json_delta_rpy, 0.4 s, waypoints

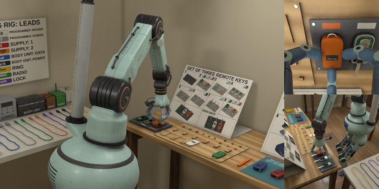R 381 383 27, 0 0 -100, 21 98 0, 39, tips 0 -27 133, 24 15 133, -23 13 133. Base. Camera -509 -1327 770, 40 87 -30, 91 -41 2

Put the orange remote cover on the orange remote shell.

{"arm": {"position": {"x": 1.8, "y": -0.8, "z": -8.0}, "rotation": {"roll": 0.0, "pitch": -0.1, "yaw": 0.3}, "grip": 0.17, "thumb": {"thumb_x": 0.0, "thumb_y": 3.4, "thumb_z": -1.9}, "index": {"index_x": -4.3, "index_y": -3.9, "index_z": -2.8}, "middle": {"middle_x": 0.9, "middle_y": -0.2, "middle_z": -0.2}}, "base": {"forward": -0.6, "left": -1.1, "turn_left": 0.0}}
